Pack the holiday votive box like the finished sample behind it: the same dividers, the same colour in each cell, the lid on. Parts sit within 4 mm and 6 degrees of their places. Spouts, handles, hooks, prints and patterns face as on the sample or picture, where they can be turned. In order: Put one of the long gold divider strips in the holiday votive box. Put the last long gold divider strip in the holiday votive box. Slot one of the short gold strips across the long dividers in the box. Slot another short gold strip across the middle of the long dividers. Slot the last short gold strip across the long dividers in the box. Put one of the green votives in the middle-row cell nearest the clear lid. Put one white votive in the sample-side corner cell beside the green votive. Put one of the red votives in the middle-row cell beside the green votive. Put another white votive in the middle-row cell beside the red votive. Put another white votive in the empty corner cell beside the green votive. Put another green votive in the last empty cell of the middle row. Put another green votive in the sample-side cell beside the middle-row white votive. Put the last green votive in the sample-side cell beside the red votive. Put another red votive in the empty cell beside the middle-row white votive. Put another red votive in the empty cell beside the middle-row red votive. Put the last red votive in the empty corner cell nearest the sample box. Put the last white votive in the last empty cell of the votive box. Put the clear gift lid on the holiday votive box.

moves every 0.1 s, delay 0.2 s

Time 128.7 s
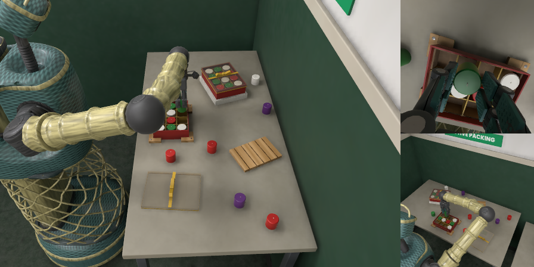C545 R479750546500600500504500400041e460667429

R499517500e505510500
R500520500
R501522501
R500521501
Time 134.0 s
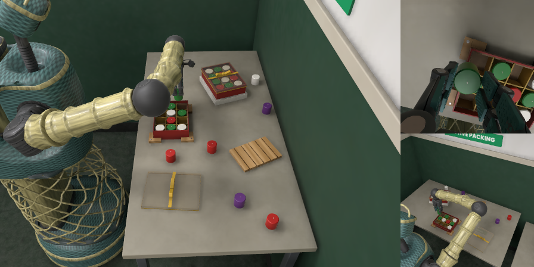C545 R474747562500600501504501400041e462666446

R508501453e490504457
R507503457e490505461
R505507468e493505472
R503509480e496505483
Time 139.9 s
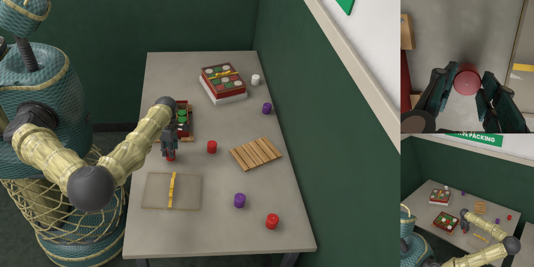C545 R469763483500600500476501403041e430678372

R490479544500495500500e520481534
R489485546500494500500e522482538
R489489548501494500500e523486540
R489491549501494500500e523488541
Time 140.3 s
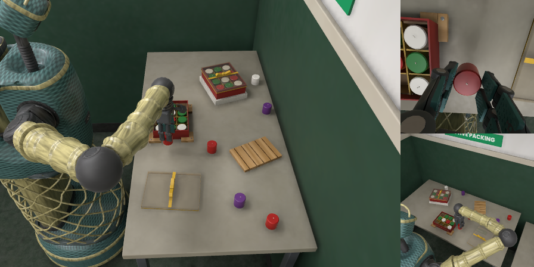C545 R465752498500600499483500402041e437670383

R489492548500493500500e521489543
R489493548500493500500e520490544
R489494549501494500500e519492545
R489498547501494500500e518495545
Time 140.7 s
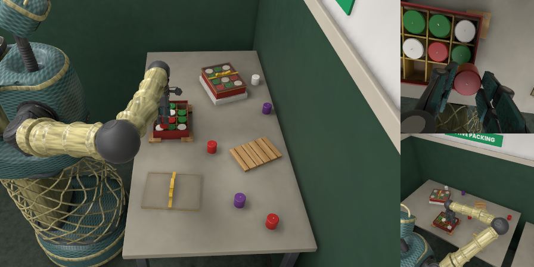C545 R460748518500600499492499400041e446664402

R489502545501494500500e516497544
R491507536501495500500e513501536
R495512522
R498512509500499500500
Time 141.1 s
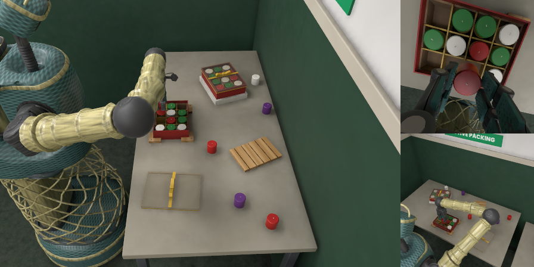C545 R456746536500600500501500400041e454661422

hold
R500501501
hold
hold
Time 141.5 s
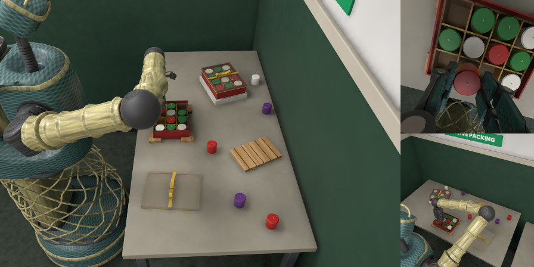C545 R454751545500600500504500400041e457662429

R500505500
R499510500
R500516500
R500520500e507513501
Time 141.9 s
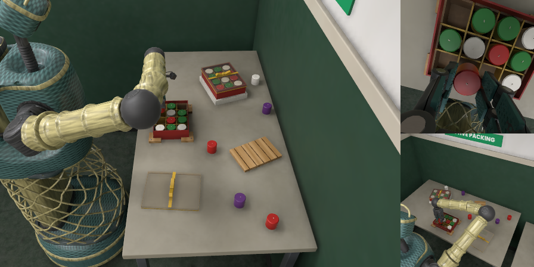C545 R454752545500600500504500400041e457662429

R500521500e507514501
R500521500
R499516500
R499510500
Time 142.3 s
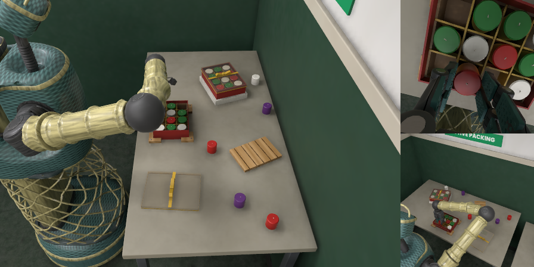C545 R454759545500600500504500400041e459667430

R500506500
R500503500500500500510
hold
R500500500
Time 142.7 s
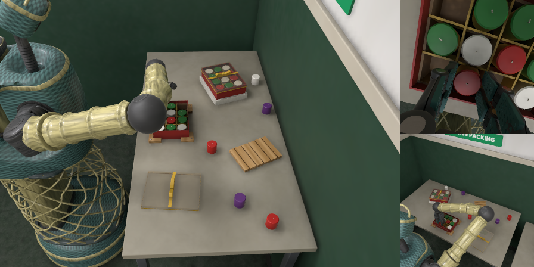C545 R454765545500600500504500400041e461668431

hold
hold
hold
R500484500
R502469498500500500511e493489490
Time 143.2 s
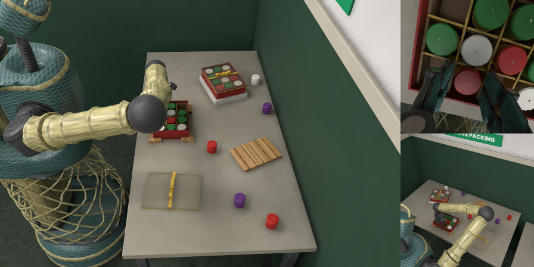C545 R454765545500600500504500400051e461668431

R508461490500501500500
R515463480500503500500
R524475469500504500500e485495464
R530488461500505500500e487506459
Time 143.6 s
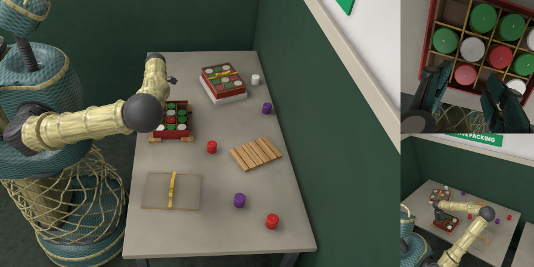C545 R455755543500600500504500400062e458664427

R534499457500506501500e488510460
R535503457500506500500e487510462
R533504457500506500500e487511465
R533504457499506500500e487511467
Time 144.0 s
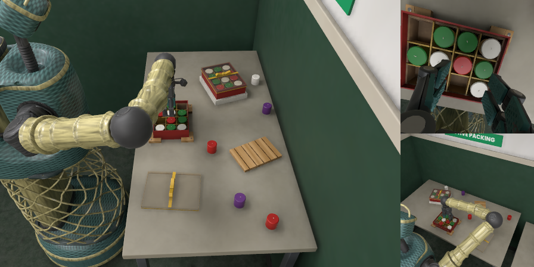C545 R466748530500600500498500400062e452665410

R534504457499506500500e488511471
R534505457499506499500e487511472
R534504457500506499500e487510474
R534504457500506500500e488510477
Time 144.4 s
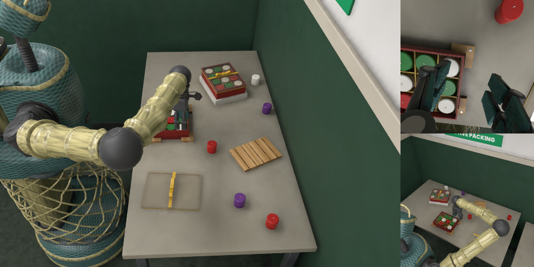C545 R481750511499600500489500401062e446670396

R534504457499506500500e489510479
R534505457499506499500e490510482
R534504458499506499500e491509484
R533503458500506499500e492509486
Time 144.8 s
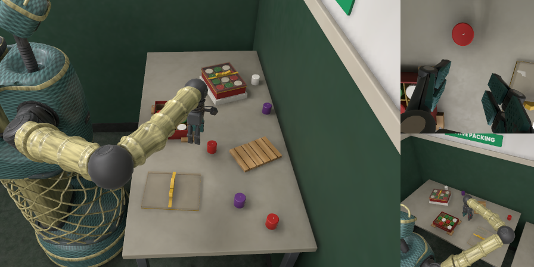C545 R498752490499600501478500402062e441675385

R534503457500506500500e493509487
R534504457499506500500e494509489
R534504458499505499500e496509492
R534504458499505499500e497508493
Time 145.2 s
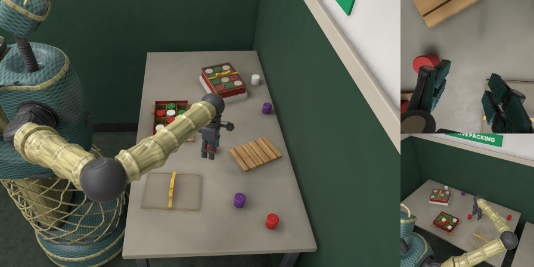C545 R513754471499600501470501405062e437679378

R534503457500506499500e499507495
R534504458500506499500e500507497
R534504458499506499500e502508499
R534504458499506500500e504507502
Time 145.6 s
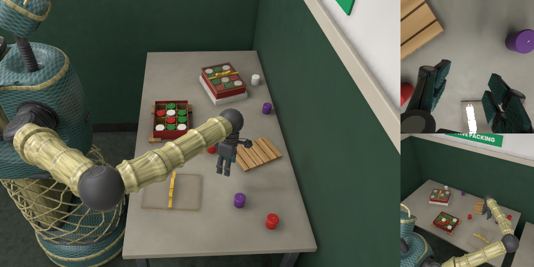C545 R526755454499600500463500407062e436683375

R534503458499506500500e505508503
R534503458499506499500e508509505
R535503458499506499500e509508507
R534503459499506499500e512508510
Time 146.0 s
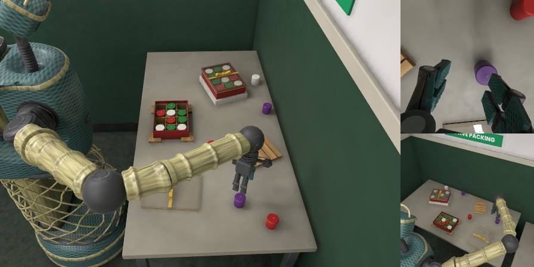C545 R542757433499600501454500411062e437687375

R534503460499506499500e512509512
R532504461500505499500
R526502470500504499500
R518501479499503499500
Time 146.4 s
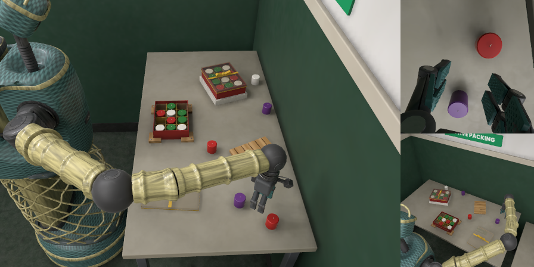C545 R557759414499600500445500416062e442691379

R510499491
hold
hold
R500500501
